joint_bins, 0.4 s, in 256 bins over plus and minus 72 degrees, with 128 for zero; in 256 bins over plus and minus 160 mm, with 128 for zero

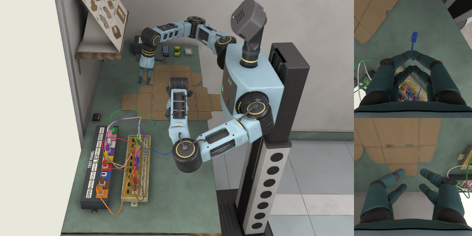R joints 70 74 -62 121 84 -95 -39, 432 -305 176, 15 -1 -99, 11 99 0, 28, tips 19 -22 131, 19 22 131, -19 22 131, -19 -22 131. L joints 71 21 -75 122 78 -94 49, 313 -31 139, -2 -20 -98, -67 73 -14, 0, tips 19 3 131, 19 -6 132, -19 -5 132, -19 4 132. Torso joints 688. Base. Camera 503 1174 1173, -12 -76 -64, -99 13 4

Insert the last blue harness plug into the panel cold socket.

128 128 128 128 128 128 128 64 128 128 128 128 128 128 128 128 128 128 128 128 128 142 123 140 128 133 75 0 128 128 128 128 128 128 128 128 128 128 128 128 128 128 128 128
